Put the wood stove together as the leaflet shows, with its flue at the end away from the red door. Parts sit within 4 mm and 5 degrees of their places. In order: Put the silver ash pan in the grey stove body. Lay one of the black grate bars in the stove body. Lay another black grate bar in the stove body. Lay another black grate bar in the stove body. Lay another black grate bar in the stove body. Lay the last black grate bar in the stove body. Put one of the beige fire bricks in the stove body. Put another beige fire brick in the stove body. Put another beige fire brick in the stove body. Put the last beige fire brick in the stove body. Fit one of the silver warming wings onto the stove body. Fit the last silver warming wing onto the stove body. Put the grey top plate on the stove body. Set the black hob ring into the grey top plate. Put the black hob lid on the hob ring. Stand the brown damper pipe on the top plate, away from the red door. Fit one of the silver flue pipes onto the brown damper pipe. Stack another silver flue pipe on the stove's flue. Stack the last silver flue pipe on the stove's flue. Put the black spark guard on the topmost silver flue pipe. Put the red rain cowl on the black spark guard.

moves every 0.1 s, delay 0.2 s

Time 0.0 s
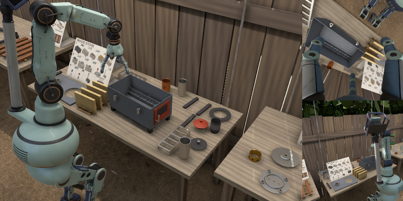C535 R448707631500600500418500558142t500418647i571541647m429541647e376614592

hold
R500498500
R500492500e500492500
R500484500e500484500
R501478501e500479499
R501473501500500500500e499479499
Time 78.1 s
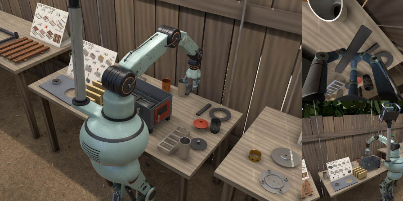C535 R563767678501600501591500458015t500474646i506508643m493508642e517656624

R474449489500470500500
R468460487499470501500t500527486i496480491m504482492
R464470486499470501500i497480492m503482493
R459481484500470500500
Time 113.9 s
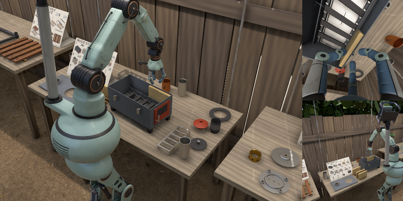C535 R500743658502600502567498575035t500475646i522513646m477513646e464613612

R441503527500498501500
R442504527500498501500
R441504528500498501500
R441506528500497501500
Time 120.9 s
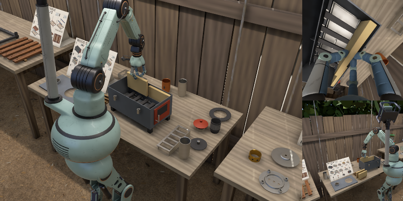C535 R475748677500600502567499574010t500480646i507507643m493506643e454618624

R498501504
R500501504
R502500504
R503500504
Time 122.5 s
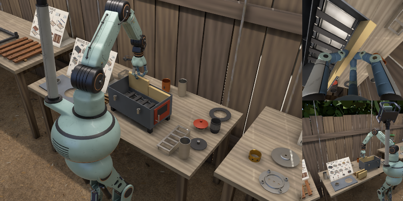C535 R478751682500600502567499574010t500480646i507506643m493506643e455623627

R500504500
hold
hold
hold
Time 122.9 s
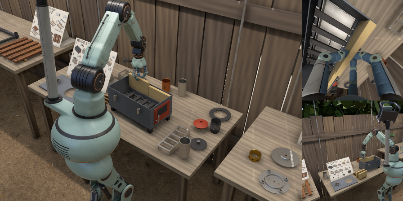C535 R478754683500600502567499574010t500480646i507506643m493506643e455625628

R499500500t500515493i498493497m502493498
Rt500501500i499500500m501500500
R500500500t500498500i502501500m498501500
Rt500496500i504501500m496501500
Rt500496499i504501500m495501500
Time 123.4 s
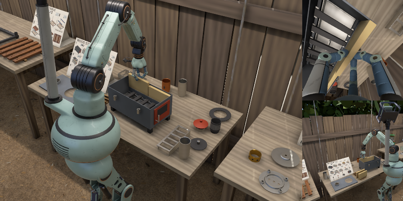C535 R477754683500600502567499574012t500479647i507508643m493508643e455625628

Rt500498499i508503501m493503501
Rt500499500i509504502m492504502
Ri508503503m492503503
R500494500i506502503
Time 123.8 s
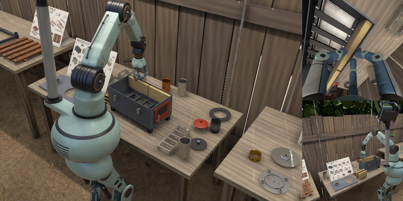C535 R477754683500600502567498574022t500475646i513509644m487510643e455625628

R500482500m496501502
R500475500
R500474500
R500481500i501500500
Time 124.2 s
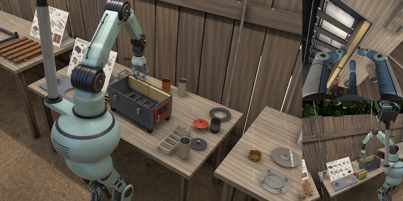C535 R478749683500600502567498574032t500475646i520512647m480512646e455623627

R500492500m499500500
hold
hold
R500500500
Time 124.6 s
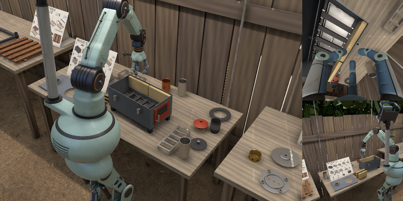C535 R477742682500600502567498574033t500475646i521512647m479512647e453618624

R498500499t500499500i501501500m499501500
R487500497500499500500
R474500494
R458501490500498500500
R445501488
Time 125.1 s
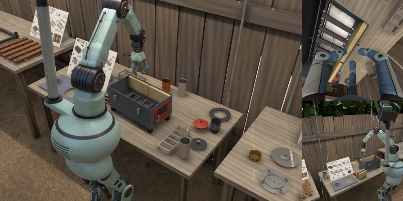C535 R475742682500600502567498574035t500474646i522513647m478513647e452617624

R439502486499498500500
R437503485499497500500
R437505485499497501500
R437506485500498501500
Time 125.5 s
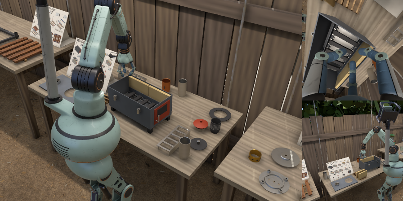C535 R453743677501600501565498576036t500474646i522513647m478513647e442612622

R438508486500498501500
R438510486499497501500
R438514486499497501500
R440518486500497501500
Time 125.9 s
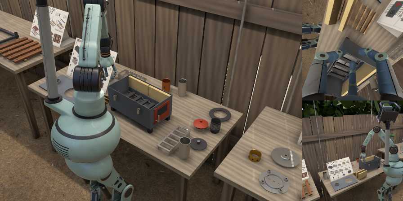C535 R426746670501600501562498579036t500474646i522513647m478513647e428610622

R445525487500497501500
R452531489
R468531493499499501500
R485526497
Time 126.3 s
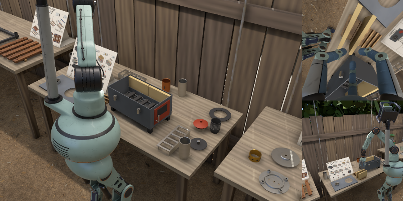C535 R400754664501600500558499581036t500474646i522513647m478513647e413614625

R496515499500499501500
R500505500
hold
R500500500
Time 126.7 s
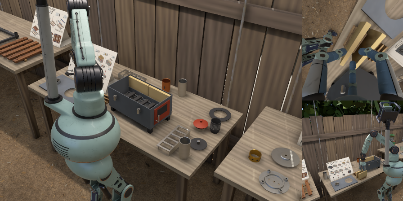C535 R391764662501600500557500582036t500474646i522513647m478513647e406621630

R500502500
R501511501500501500500
R502520503
R501524502
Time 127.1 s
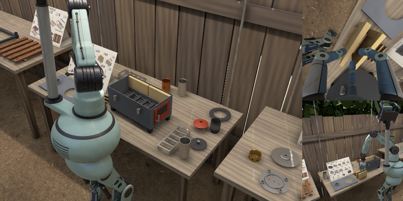C535 R391765662500600500557500582036t500474646i522513647m478513647e406622631

R500522501
R500513500
hold
hold
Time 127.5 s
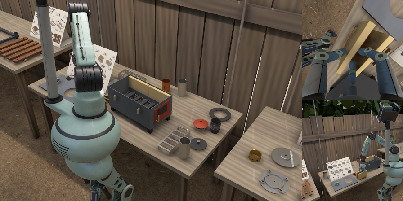C535 R391774663500600500558500582036t500474646i522513647m478513647e405629636

R500500500
Rt500505500i494497500m505497500
Rt500511500i489494500m511494500
Rt500511501m510494500
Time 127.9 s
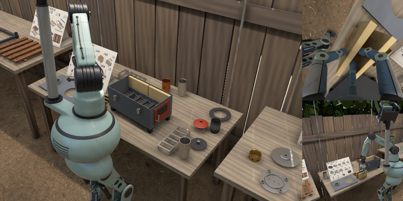C535 R391775663500600500558500582035t500474646i522513647m478513647e405630636

Rt500505500i494496499m505497499
Rt500505497i494495496m505496496
Rt500513492i485489489m515489490
Rt500520488i479485484m521486485
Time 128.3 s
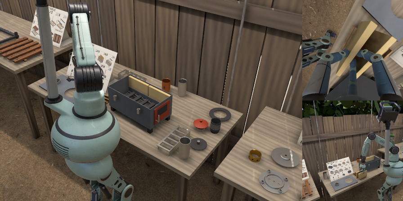C535 R391775662500600500558500582020t500481648i514510648m486510647e405630636

R500500500t500523487i480484484m520485485
Rt500524486i485484488m515485488
Rt500524486m514484488
Rt500523487i486483488m513483488
R500498500
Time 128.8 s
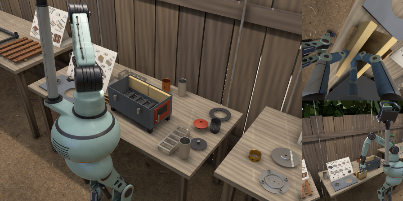C535 R391775662500600500558500582009t500482646i506508643m494508643e405630636

R500489500i487482488m512483488
R500478500
R500469500500497500500
R500462500500493500500t500524486i489482488m511482489
R501453499500487500500
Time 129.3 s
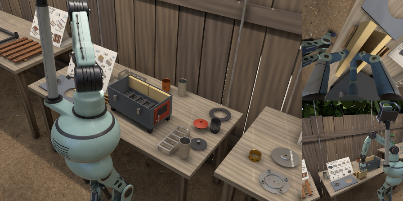C535 R391769663500600500557500582009t500481646i506507643m493507643e406626634

R501443500500481500500t500525486i490481489m510482489
R504440502500477500500
R507442505500474500500
R512450509500472499500t500526485i492481490m509482490
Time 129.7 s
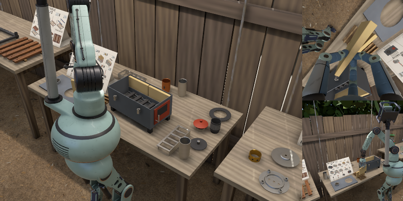C535 R392747663500600501537499593009t500481646i506507643m493507643e409612622

R516460513499472499500
R520469517499471499500m508482490
R523477519500471500500
R525484520500471500500t500526484i493481490m507482490
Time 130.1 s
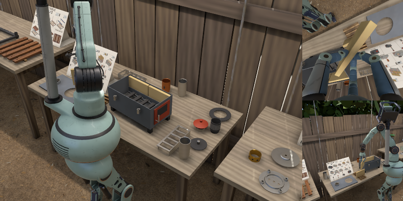C535 R397727667500600500496500600009t500480646i506506643m493506643e416601610

R528489522500471499500i494481491m506481491
R529495523500472499500
R530498522500471499500t500527484i495481491m505482491
R530500518500471499500
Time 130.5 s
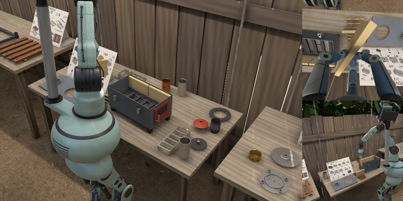C535 R409721676500600500454499589009t500480646i506506643m493506643e421601610

R529500513501471500500
R527500507501471500500
R527499502501471499500
R525499496500471499500
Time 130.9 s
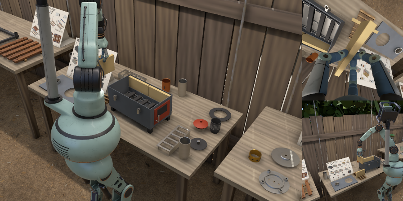C535 R422721684499600501421499561009t500480646i506506643m493506643e426604614

R524499491500471499500
R523499485500471499500
R521500480500472500500
R520500474500471500500t500528483i495481492m505482492
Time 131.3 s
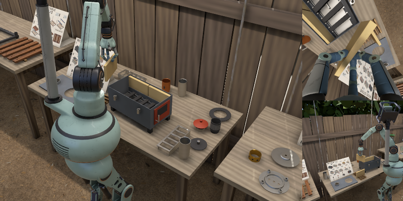C535 R433721681499600501402499522009t500480646i506506643m493506643e431603613

R520500469500471499500
R519500467500471499500
R518501466499471500500
R518503466499471500500
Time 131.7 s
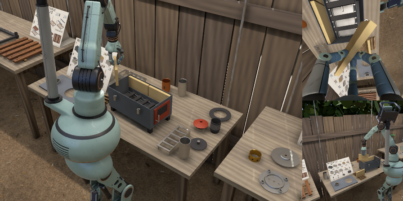C535 R442721669499600501402499479009t500480646i506506644m493506643e434599607

R517506467500471499500
R514512471500473499500
R512519476499475500500
R507527487499485500500
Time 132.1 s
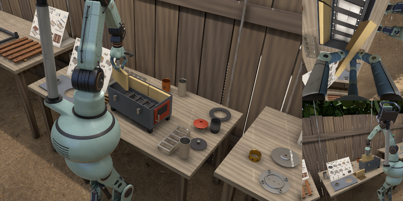C535 R449723655499600500420499440009t500480646i506506644m493506643e437595599

R502532497
R500534501
R499533500
R500529500
